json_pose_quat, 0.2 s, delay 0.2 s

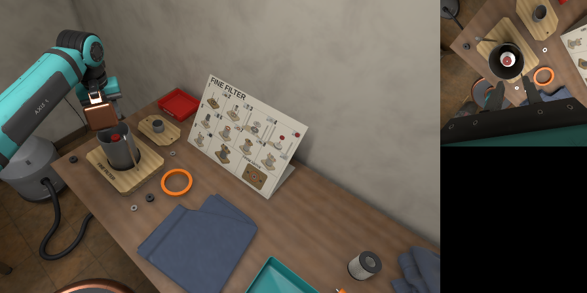R 611 163 1096, 0 -1 -100, 79 -61 1, 40. Base. Camera 281 -432 1654, 56 33 -76, 52 -85 1
{"arm": {"position": [0.611, 0.163, 1.096], "rotation": [0.005, 0.896, 0.443, -0.001], "gripper": 0.040}, "base": [0.000, 0.000, 0.000]}

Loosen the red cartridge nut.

{"arm": {"position": [0.614, 0.191, 1.043], "rotation": [-0.001, 0.949, 0.316, -0.003]}}
